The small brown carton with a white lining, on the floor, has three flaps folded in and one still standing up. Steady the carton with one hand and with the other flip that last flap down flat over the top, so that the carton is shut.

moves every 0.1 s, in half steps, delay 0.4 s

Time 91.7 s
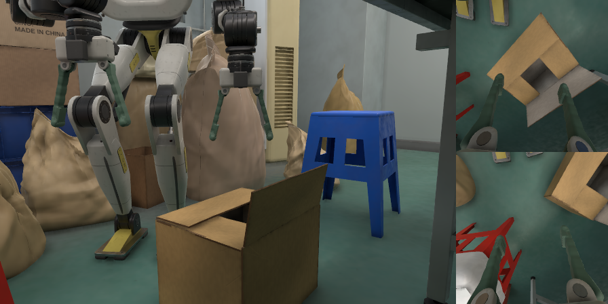C509 R431510415500600500600500493124e372433478 L509522448500600500600500493124e502429532

hold
R500506502 L500506502
R500520502e500518500 L501518504e500516500
R500536502e500538500 L500534502e498532500
R498548502e498546498 L500546502e498540498
R500552500500500500500e497544495 L500554500500500500500e501540496
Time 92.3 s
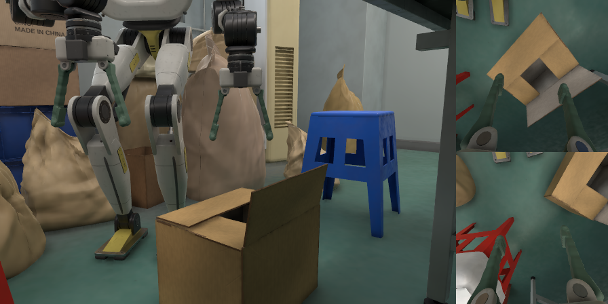C509 R431510415500600500600500493124e372433478 L509522448500600500600500493124e502429532

R500550500e497544495 L500550500e501540496
R500542500e497544496 L500540498e498538498
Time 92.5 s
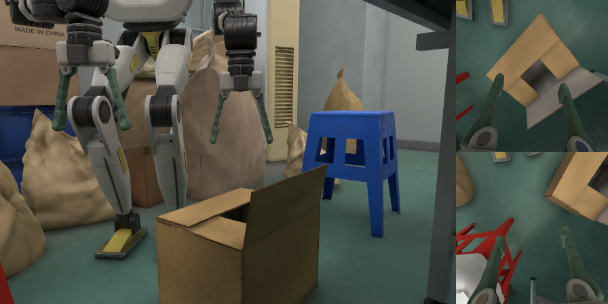C509 R431513416500600500600500493124e372434478 L509525449500600500600500493124e502430532

R500536498e498544498 L500536498e498538498
R500536498e498544498 L500536498e498538498
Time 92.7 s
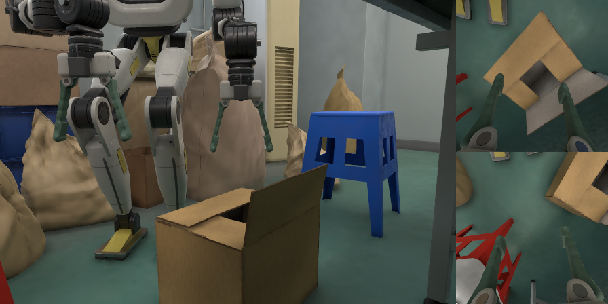C509 R431519416500600500600500493124e371439478 L509531449500600500600500493124e502434532

R500528498e498546500 L500530498e494538499
R499514496e500534502 L499516496e490526502
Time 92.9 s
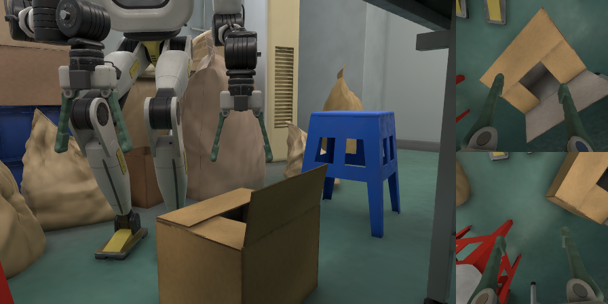C509 R431525416500600501600500493124e371444477 L509536449500600501600500493124e502439532

R500502498
hold
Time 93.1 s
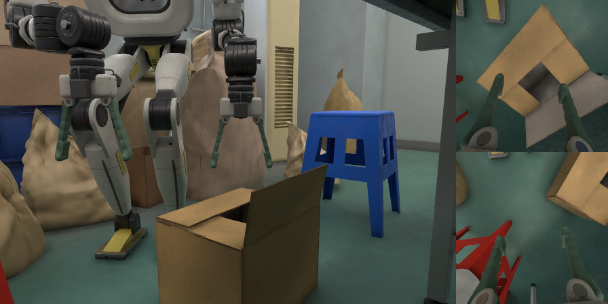C509 R431529416500600501600500493124e371449477 L509540449500600500600500493124e502443531

hold
hold
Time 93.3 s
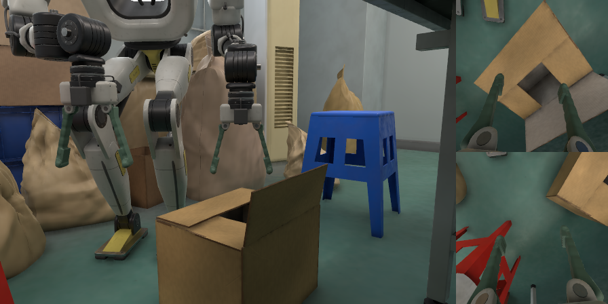C509 R430532415500600500600500493124e370456478 L509543448500600500600500493124e500448532

R509506502493498497460 L507496494496496499460
R518512507485494497460 L514492487491492498460
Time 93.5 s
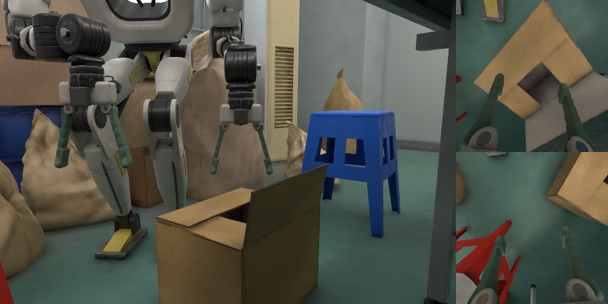C509 R431531415500600500600500493124e370456478 L509543448500600500600500493124e500449531

R525518511480490494460 L521488482487488496460
R531524514478488490464 L526486476483484495460
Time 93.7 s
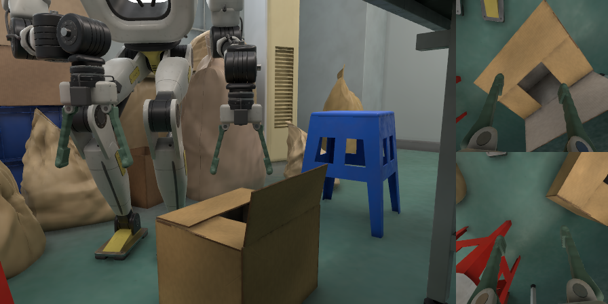C509 R431531415500600500600500493124e371456478 L509543448500600500600500493124e500448531

R536526515477484488500 L530482476480482494460
R538526515477482486500 L532482475480482494460
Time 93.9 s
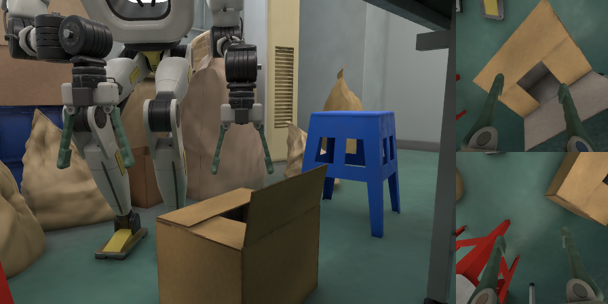C509 R432532416501600497600499494122e369456478 L510543447501600498600499495121e500448532

R540528514480480482500 L533482473481482496460
R538528515482478479500e463490471 L533482473481480496460
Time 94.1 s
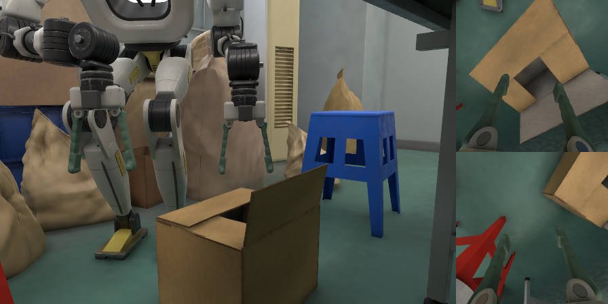C509 R435534417503599489600496499097e364456476 L512541445502600493600498501095e501448533

R535526513485478478500e471492475 L533482471480480494460
R535526511489476478500e478494484 L535482471480482494469
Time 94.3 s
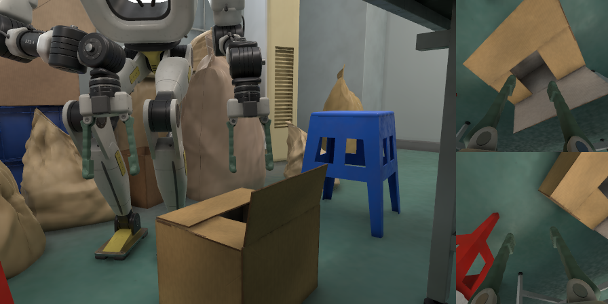C509 R439537419508598480600493506081e359456473 L516539442505599486600496508067e502446535

R534524507495474476500 L537480472481482496500
R534520505497472476500 L535480472479482496500
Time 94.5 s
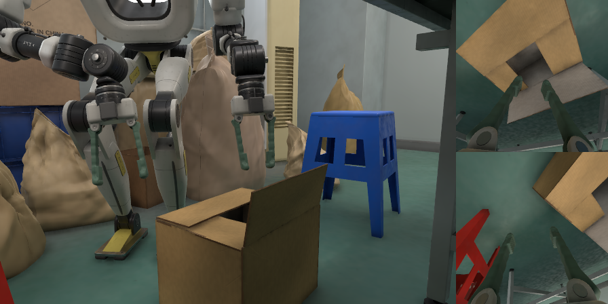C509 R444540420517595474598487514081e354455470 L519537439508597479599495516038e502446536

R532518506501472475500 L535480472479484496500
R527518505505472476500 L535480472481484496500
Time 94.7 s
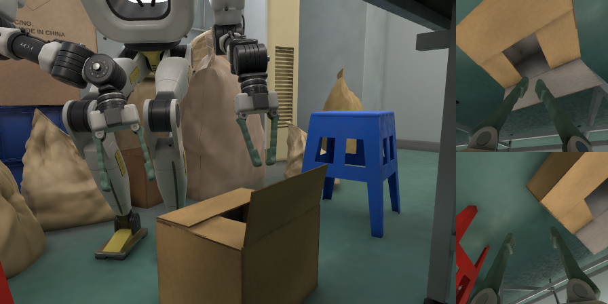C509 R447543422526592471595480523081e351454467 L523535436512595473597495523009e502445537

R525516501508472478500 L533482473483484497500
R522512500508476480500 L530484476483484497500
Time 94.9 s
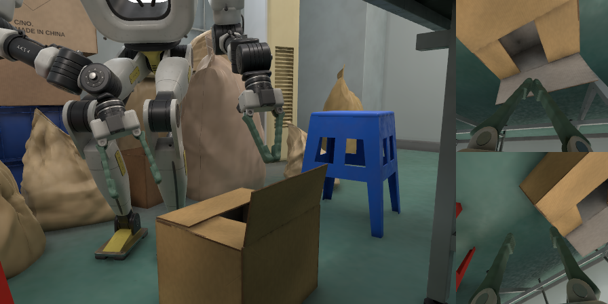C509 R451546422537589472590473533081e349453466 L527533433515593467595495530000e502445538

R518508500507482484500 L525488481487488498500
R513504502506486489500 L518490486491492498500
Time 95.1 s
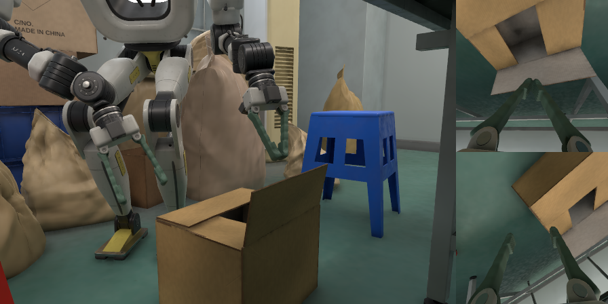C509 R455548423548585477583465542081e349453465 L531530430519590460593497537000e501444538

L509494492
hold
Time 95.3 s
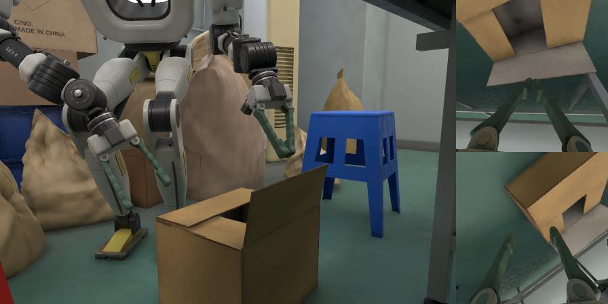C509 R457550423556581485576457550081e350452462 L535528427522587456591498542000e500445538

L500500500498500500500
hold
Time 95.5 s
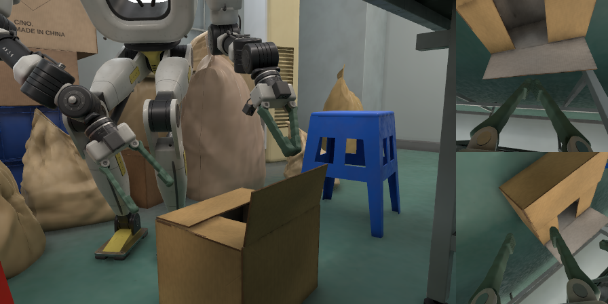C509 R459550424561578490570452553081e351451460 L537527425524585454589500546000e499445537

hold
R513520514 L514508489
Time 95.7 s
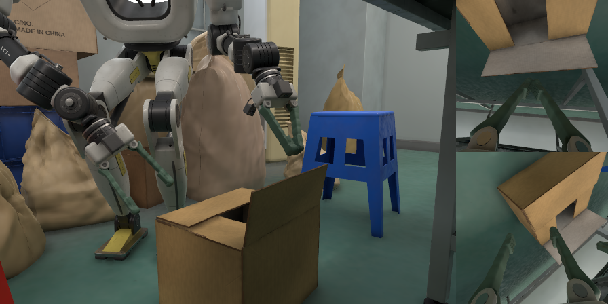C509 R459550423562578492568451554081e352451459 L538527424525584453588500547000e499445537

R526542527 L528518476
R531554534 L538524468
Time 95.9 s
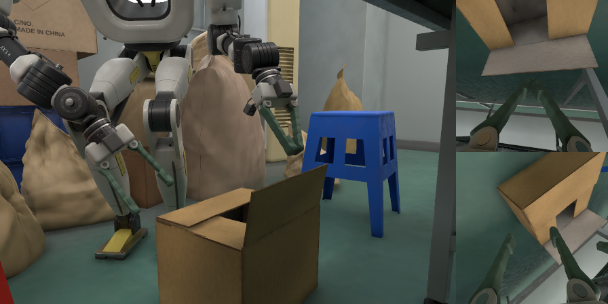C509 R459550423562578492568451554081e352451459 L538527424525584452588500547000e499445537

R529556533500500500500 L540530467502500500500
R522550530 L537538470
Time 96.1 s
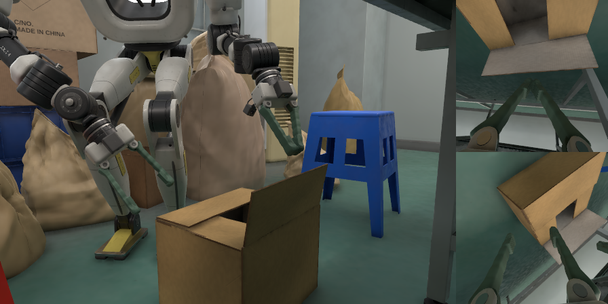C509 R460551423562578492568451554081e352451459 L538527424525584452588500547000e499445537

R517538521 L531546473
R511528512 L524542479
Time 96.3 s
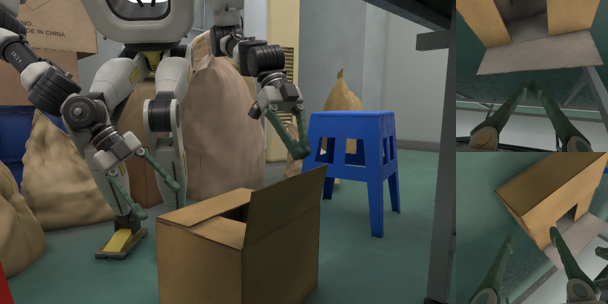C509 R463556427563578493568450554081e357452460 L542529421525584452588500547000e501447535

R505520505 L516534487
R501512504 L507520494
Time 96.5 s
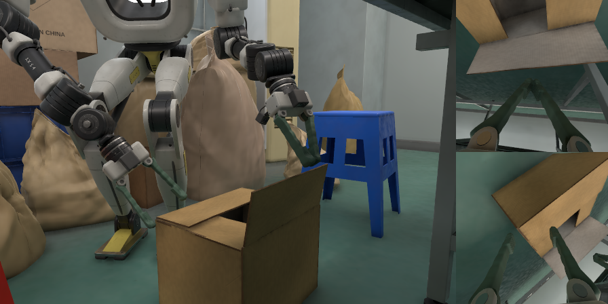C509 R466563431563578493568450554081e365452463 L546533417526584453588500547000e505449530

hold
hold
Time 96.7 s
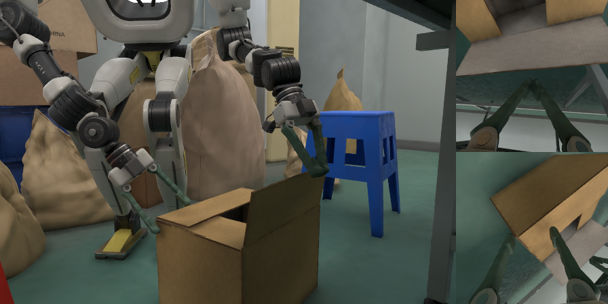C509 R468567433563578493568450554081e373451464 L550539414525584453588500547000e508452524

hold
R502500500 L500500502
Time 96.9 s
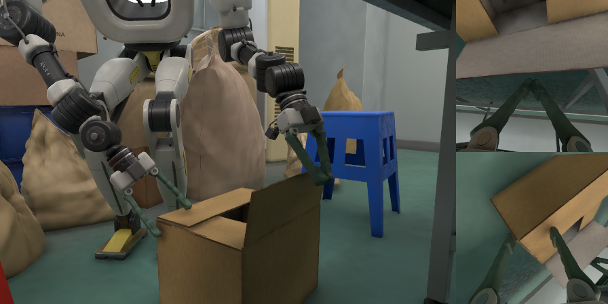C509 R468568433563578492568450554081e374451464 L551542413525584453588500547000e509452523

R502502500
R502504500
R500504502
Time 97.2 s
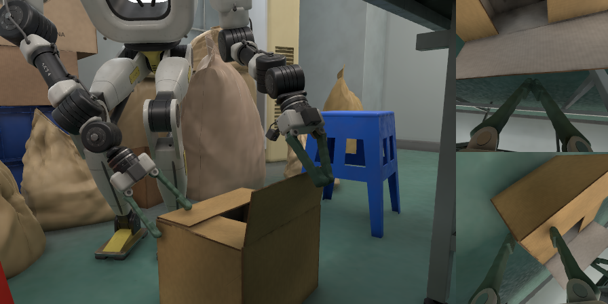C509 R468568433562578493568450554081e375451464 L551542413525584453588500547000e509452522

R500504502
hold
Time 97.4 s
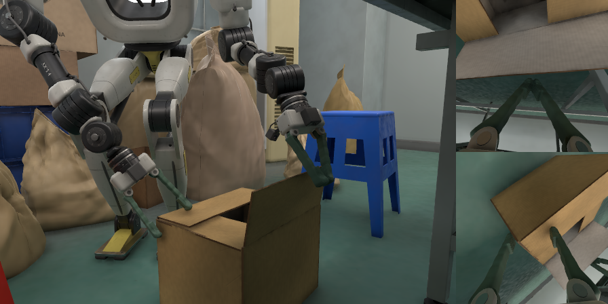C509 R468568433562578493568450554081e375451464 L551542413525584453588500547000e509452522

hold
L486504511
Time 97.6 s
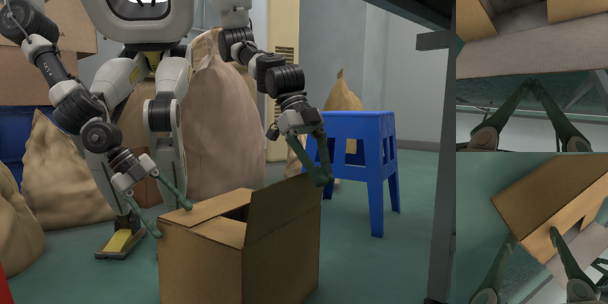C509 R468569433563578493568450554081e376451464 L551542413525584453588500547000e509452522

L472508524
L460508535
L451506541
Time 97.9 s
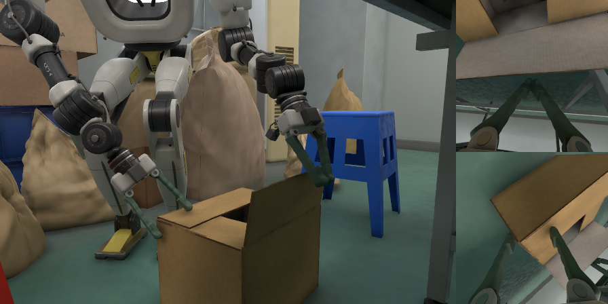C509 R468569433563578493568450554081e377451464 L551542413525584453588500547000e509452522

L448508545
L450512545
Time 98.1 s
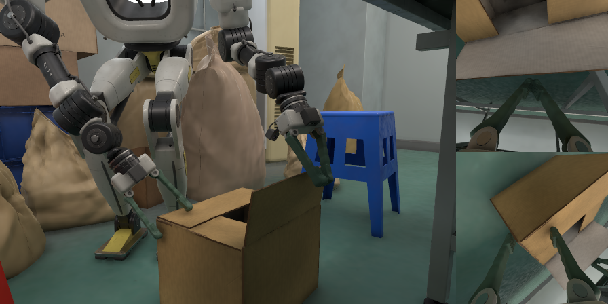C509 R468569433563578493568450554081e377451464 L549542415525584453588500547000e507451524

L451518542
R500504502 L451524541e485486526
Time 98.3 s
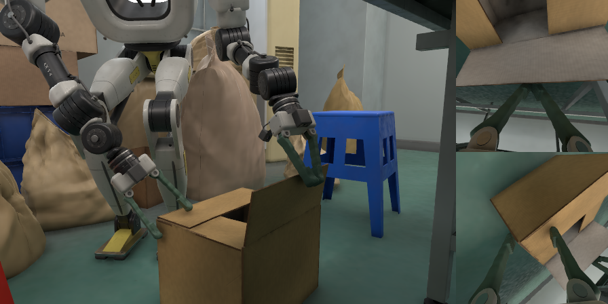C509 R468569433563578493568450554081e377451464 L546543418525584453588500547000e505451526

L455532538e502488522
L460540535e498494513
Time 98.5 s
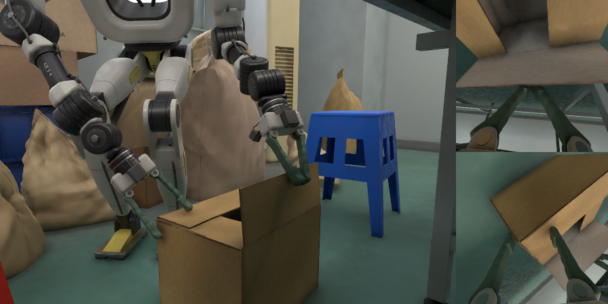C509 R468569433563577493568450554081e377451464 L540544423525584453588500547000e501449530

R500502502 L465544529e488498500
L472546524e486502493
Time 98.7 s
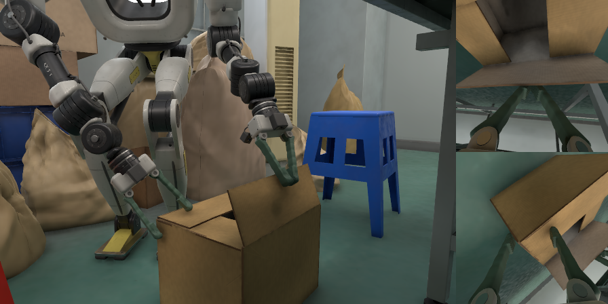C509 R468569433563577493568450554081e377451464 L534545428525584453588500547000e498447534

L481544516e491506487
L488538511e495508487
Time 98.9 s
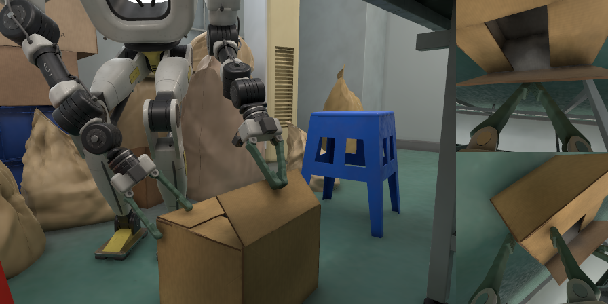C509 R468569433563577493568450554081e377451464 L528550433526584453588500547000e497446536

L495526505
L498518502
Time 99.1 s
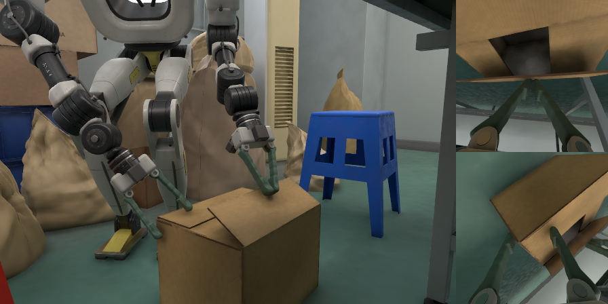C509 R468569433563577493568450554081e377451464 L525554435526584453588500547000e496446536

L500512502
L500508500
